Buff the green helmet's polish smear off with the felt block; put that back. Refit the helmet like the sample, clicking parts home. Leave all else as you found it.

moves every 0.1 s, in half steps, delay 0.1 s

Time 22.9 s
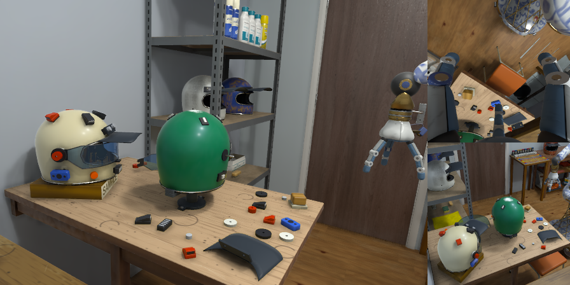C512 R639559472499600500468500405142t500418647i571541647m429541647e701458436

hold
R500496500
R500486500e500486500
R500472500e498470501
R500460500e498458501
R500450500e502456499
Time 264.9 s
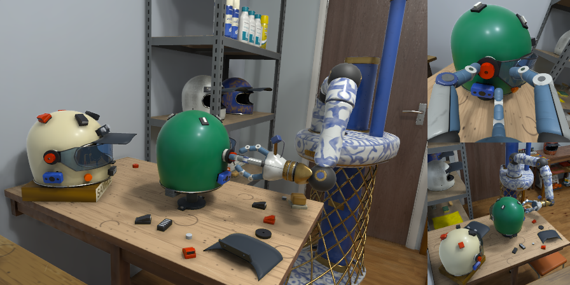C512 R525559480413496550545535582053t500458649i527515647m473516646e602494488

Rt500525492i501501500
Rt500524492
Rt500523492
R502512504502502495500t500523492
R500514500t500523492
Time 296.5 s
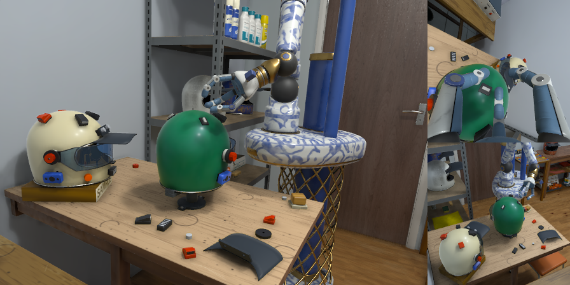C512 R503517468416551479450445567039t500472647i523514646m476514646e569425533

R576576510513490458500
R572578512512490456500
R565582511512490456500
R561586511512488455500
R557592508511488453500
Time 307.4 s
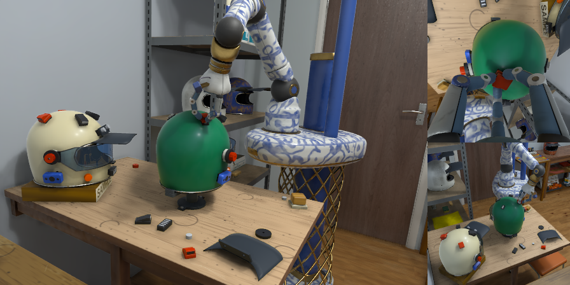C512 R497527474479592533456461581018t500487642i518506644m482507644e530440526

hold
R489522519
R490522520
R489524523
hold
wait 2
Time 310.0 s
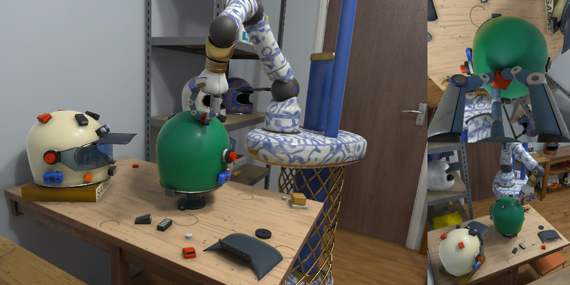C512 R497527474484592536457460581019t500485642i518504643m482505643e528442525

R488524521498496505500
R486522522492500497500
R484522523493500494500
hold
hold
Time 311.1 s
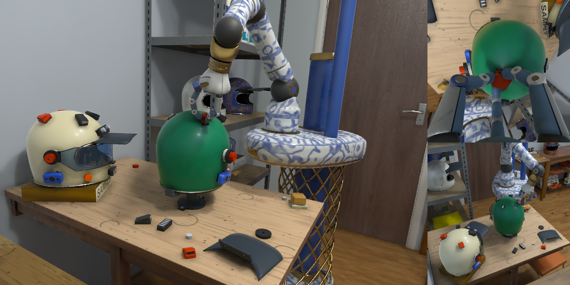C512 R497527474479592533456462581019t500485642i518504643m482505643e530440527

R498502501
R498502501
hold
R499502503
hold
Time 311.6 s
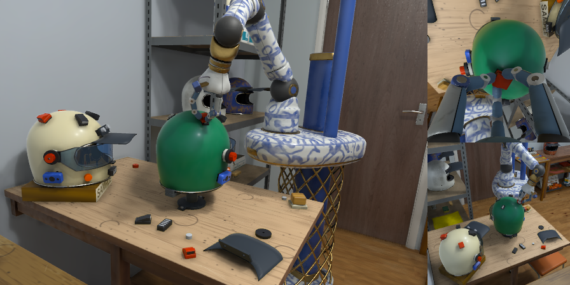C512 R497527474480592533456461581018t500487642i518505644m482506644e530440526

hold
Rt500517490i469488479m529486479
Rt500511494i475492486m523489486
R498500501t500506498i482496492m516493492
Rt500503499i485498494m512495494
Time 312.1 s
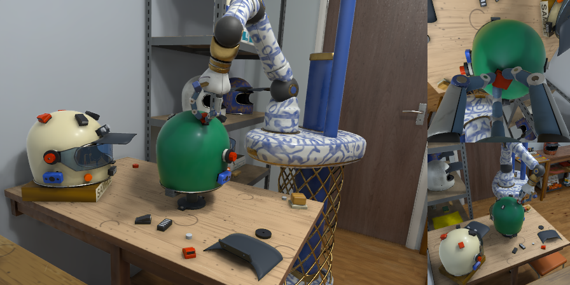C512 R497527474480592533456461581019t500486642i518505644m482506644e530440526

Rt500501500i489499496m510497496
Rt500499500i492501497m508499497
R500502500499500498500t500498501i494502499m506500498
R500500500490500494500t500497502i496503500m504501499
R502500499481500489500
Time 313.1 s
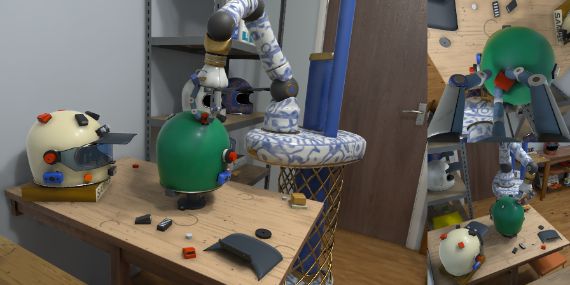C512 R498526473489598516453480586030t500478647i521511647m480512647e530437534

hold
R500500500500500500500
R500500500i498503500m501500499
Ri498502500
hold
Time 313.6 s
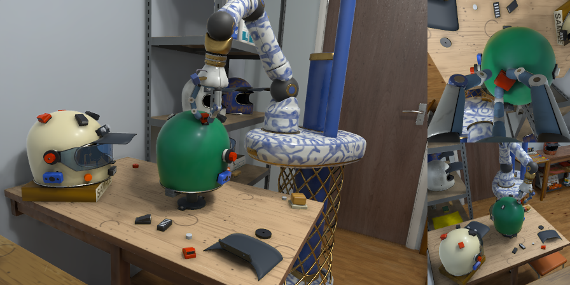C512 R498526473489598516452481586031t500477647i521512647m480512647e530436534

Rm502500499
Rt500502500i498501500
Rt500506500i499500500m501499500
Ri499499500m500499500
Rt500501499i496498498m502498499
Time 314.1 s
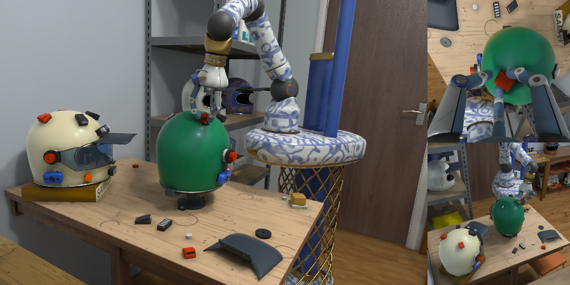C512 R498526473489598516452481586028t500481647i521512647m480512647e530436534

Rt500503497i491495496m508495496
Rt500508495i484492493m515492493
Rt500512494i480490490m519490490
hold
hold
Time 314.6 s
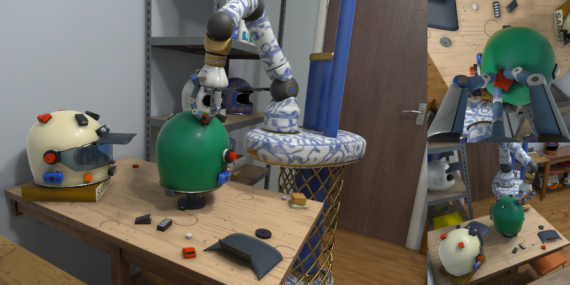C512 R498526473489598516453481586020t500487643i519507646m482508645e530436534

Ri480493490m518493491
Rt500507497
Rm519493491
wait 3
R501498497
R502498495
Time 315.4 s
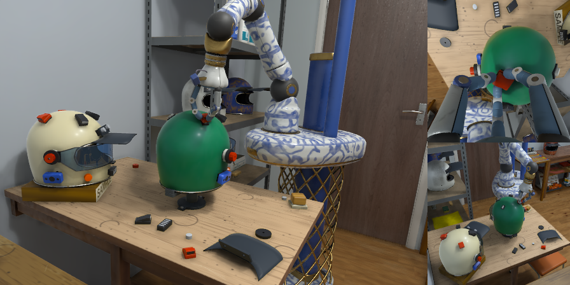C512 R498526473489598516453481586020t500487644i519507646m482508645e530436534

R504498494
R503496496m519494491
R503496496
hold
Ri480494490
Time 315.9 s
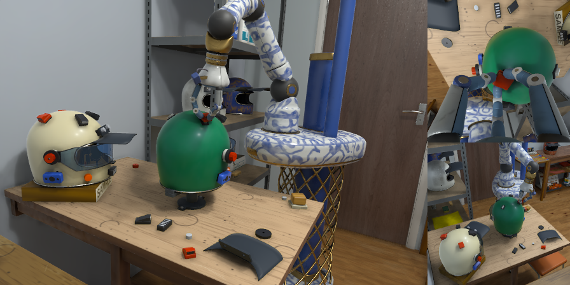C512 R499525472489598516453481586019t500487644i519507646m482508645e530437534

Rm520495491
hold
Rm520495490
Rt500506497i479494490m520494490
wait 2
R500500500503500505500
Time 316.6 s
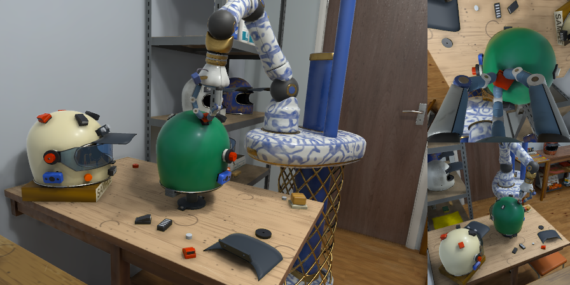C512 R499525471489598516453481586019t500487644i519508646m482508646e530437534

R501502502505498511500
R504506503509496520500
R506508504514496524500
R504508505513498523500
R500508504508498516500m520495490
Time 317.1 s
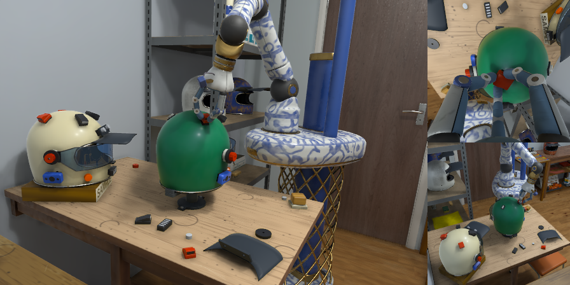C512 R499527472475594523455467583019t500487644i519508646m482508646e533436531

R496508506i479495490
R497508508
hold
R498506505
Ri478496490
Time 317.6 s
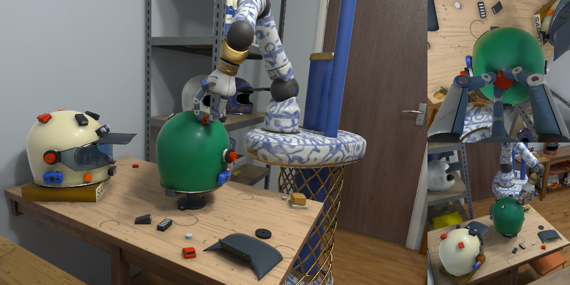C512 R499528473469592525456463582019t500487644i519507646m482509645e535436529

Ri478497490
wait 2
R497504504
R497502504
R499502503
hold
R500502504t500505497m520494490
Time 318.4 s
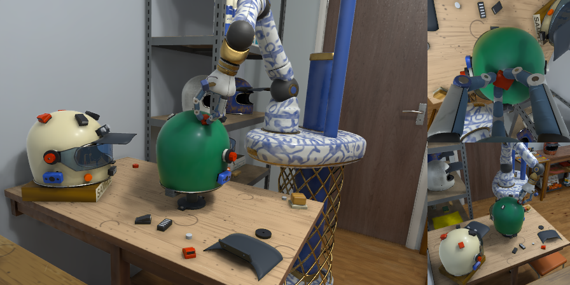C512 R499528473469592525456463582019t500487644i519507645m482509645e535436529

R498502505
R498504505i478498491
hold
R498504505
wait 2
Rt500505498
R500502504
R501498502m520493490
R503496501i477499490
hold
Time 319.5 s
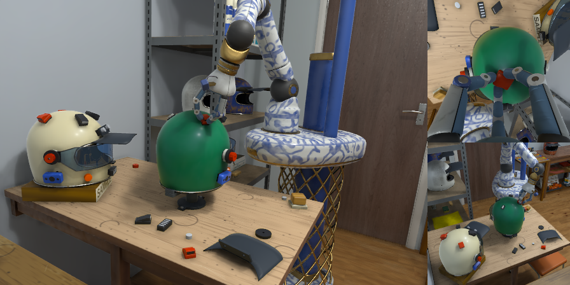C512 R499528473470592525456463582020t500487644i519507646m482508645e535436529

R502500504
R500502504
R501504506
R499504507
R499504507
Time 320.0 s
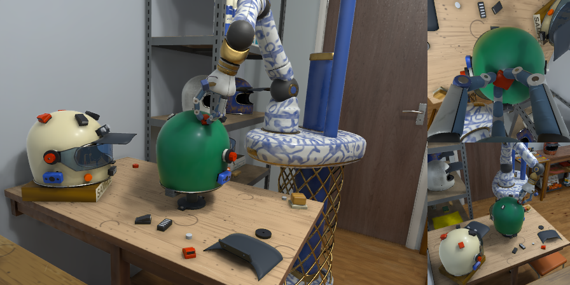C512 R499528473469592525456463582020t500487644i519507645m483508645e535436529

hold
Rm520493489
hold
Ri477500490
hold
R500504504
R500502504
R501500502
R501498502i476500490
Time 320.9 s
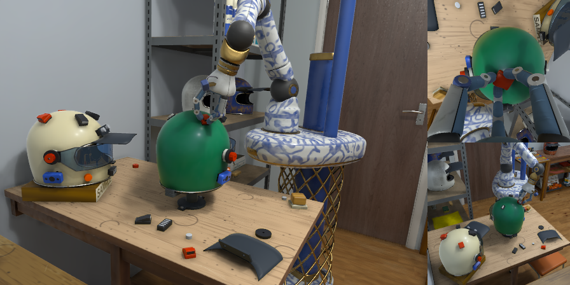C512 R499528473469592525456463582020t500487644i519507645m483508645e535436529

R500498500m520494490
R500498500
Rt501504498
R499500503
R497502504
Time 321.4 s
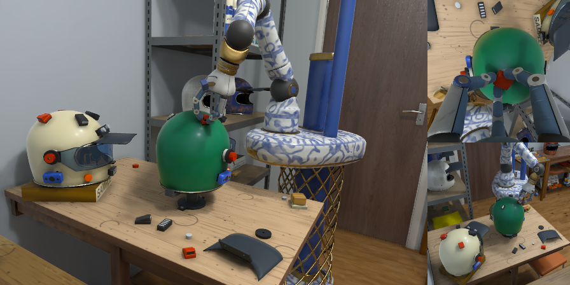C512 R499528473470592525456463582020t500487644i519508645m482508645e535436529

R497504504
R498506505
Rm521495489
hold
Ri477499491
Rm521495490
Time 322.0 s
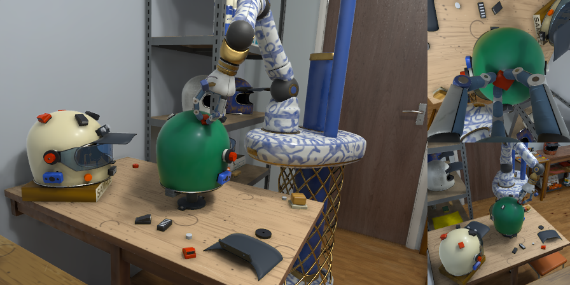C512 R499528473469592525456463582020t500487644i519508645m482508645e535436529

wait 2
R496506506
R498504505
R499502503
hold
R500502504m521496490
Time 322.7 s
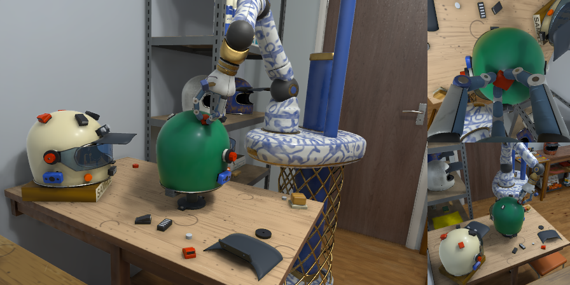C512 R499528473469592525456463582020t500487644i519508645m482508645e535436529

R500502500
R498502501m522495489
R498500501t501503499m521495489
R498498501
R497500504
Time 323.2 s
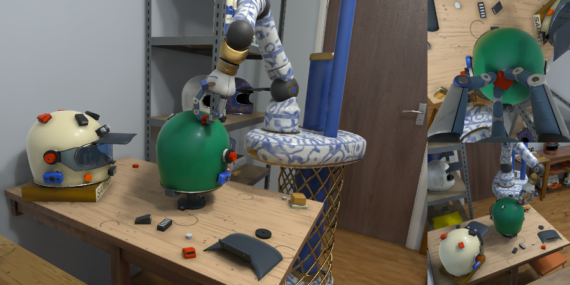C512 R499528473470592525456463582020t500487644i519508646m482508645e534436529

R497502504m522496489
R497502504i478498490
R495504504
hold
R497500504
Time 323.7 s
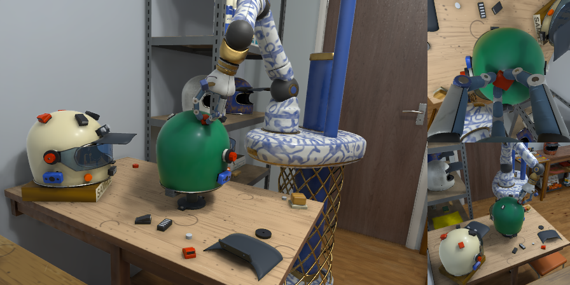C512 R498528473470592525456463582020t500487644i518508645m482508645e534436529

R500498504
hold
hold
R501498502
R502502504
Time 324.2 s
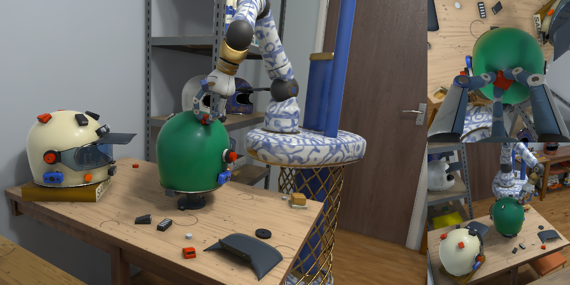C512 R499528473470592525456463582020t500486644i518508645m482508645e535436529

hold
R500504504m522496489
hold
R498504505
R500504504
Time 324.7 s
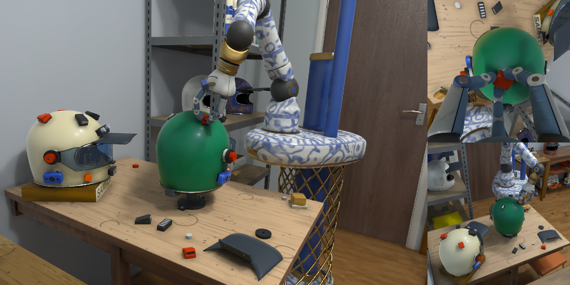C512 R499528473470592525456463582020t500487644i519507645m482509645e535436529

R504504503
R499502503i477500491
R497502504
R497504504
hold
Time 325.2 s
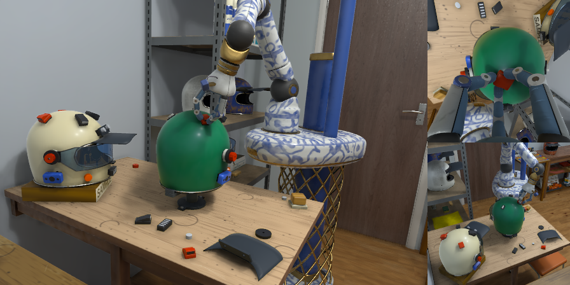C512 R499528473470592525456463582020t500487644i519508645m482509645e535436529

R495504504
R497504504
R500504500
R500506500
R497504499
R496502497
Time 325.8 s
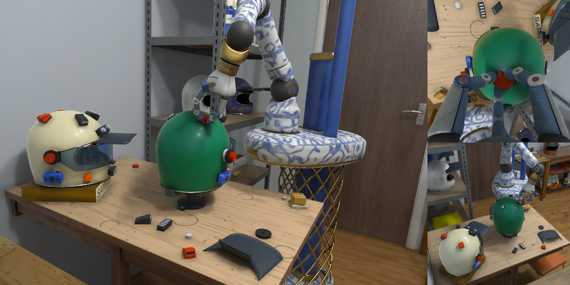C512 R499528473470592525456463582020t500487644i519508645m482509645e534436529

R497502499
R497502499
R497500499
R496500500
R496504500
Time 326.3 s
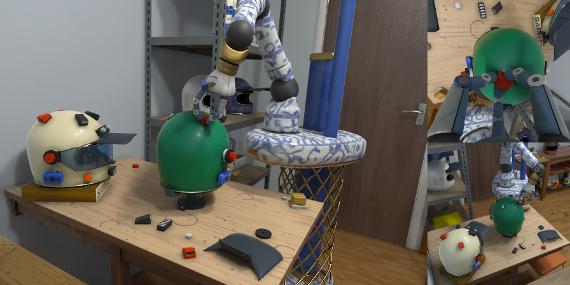C512 R499528472470592525456463582020t500487644i518509645m481509645e534437528

R496504500
R495504503t500502499
hold
R495504504m523496489
Ri479498491
hold
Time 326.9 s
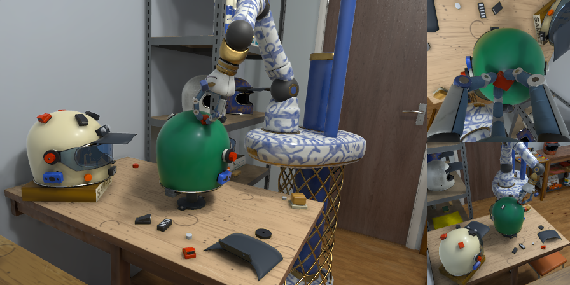C512 R498528473470592525456463582020t500487644i518509645m481509645e534436528

R497506504
R495504503
R494500501
R493500503
R495498503i479498491
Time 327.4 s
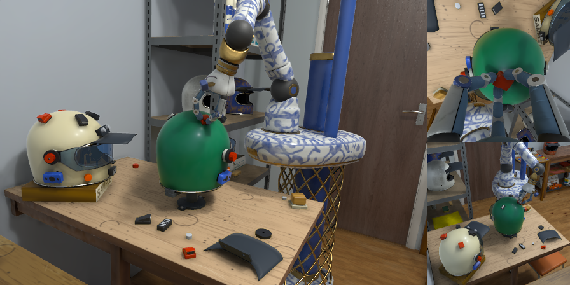C512 R498528473470592525456463582020t500487644i518509645m481509645e534436528

R496498502
R496502502
hold
R497504504
hold
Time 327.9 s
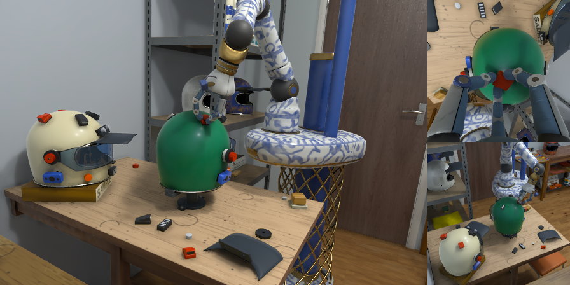C512 R498528473470592525456463582020t500487644i518508645m481508645e534436529

R495504504
R495502504
R496498506
hold
R499498507
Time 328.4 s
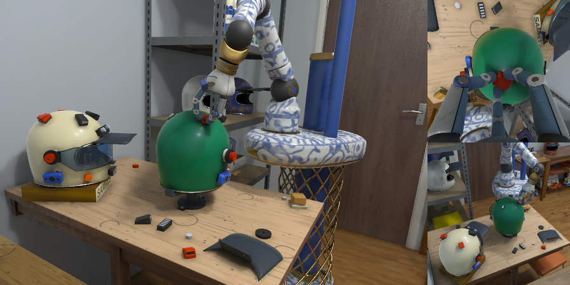C512 R498528473470592525456463582020t500486644i518508645m481508645e534436529

R500498504
R499500503m523497489
R499504503
R497504504
hold
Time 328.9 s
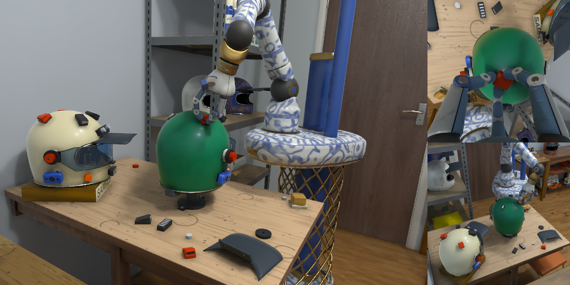C512 R499528473470592525456463582020t500486644i518507645m482508645e534436529

R496504506
R498504505
R500502504
hold
Ri478500491
R498504505
hold
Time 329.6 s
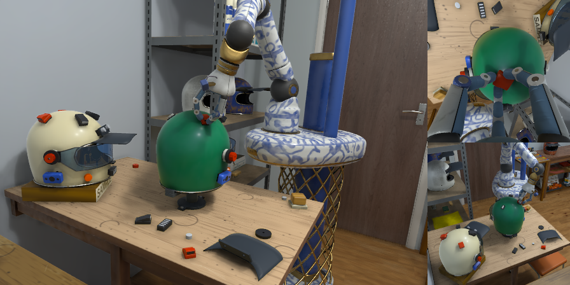C512 R499528473470592525456463582020t500486644i519507645m482509645e535436529

R498506505
R500504504
R500502504
hold
hold
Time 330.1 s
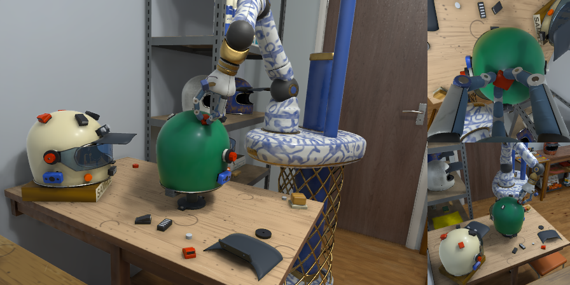C512 R499528473470592525456463582020t500486644i519507645m482509645e535436529

R497504504
hold
R498504505
R502504504
R504502503
R499502503
R497504504
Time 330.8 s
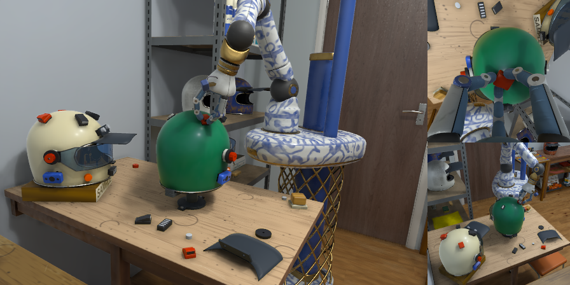C512 R499528473469592525456463582020t500487644i519508645m482509645e535436529

hold
R498506505
hold
R499504503
R501504502t500503498
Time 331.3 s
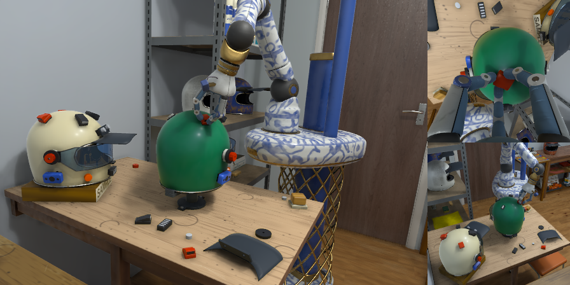C512 R499528473469592525456463582020t500487644i519508645m482509645e535436529

hold
R499504503
Rm521495489
R497504504
hold
R500504500
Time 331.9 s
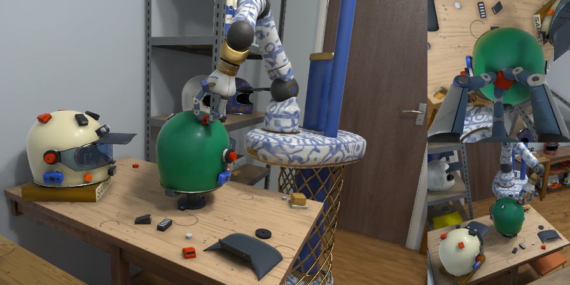C512 R499528473469592525456463582020t500487644i519508645m482509645e535436529

R501504497m521495490
hold
R501504497
R500504496
hold
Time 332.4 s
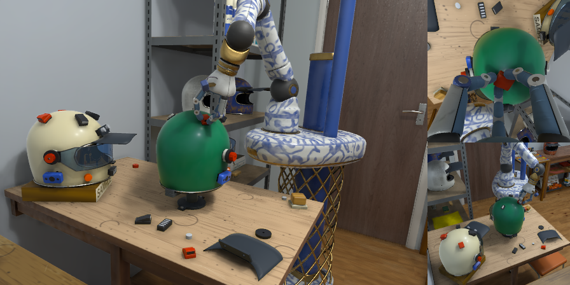C512 R499528472470592525456463582020t500487643i518509645m482510645e534436528

R500500496
R499500498
R498504501m523495489
hold
R498506501
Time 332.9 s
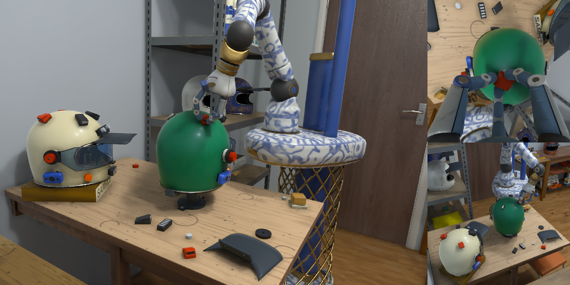C512 R499528472470592525456463582020t500488643i518510645m481510645e534437528

R497506504
R496504502t500502500
R495502498
hold
R495502498
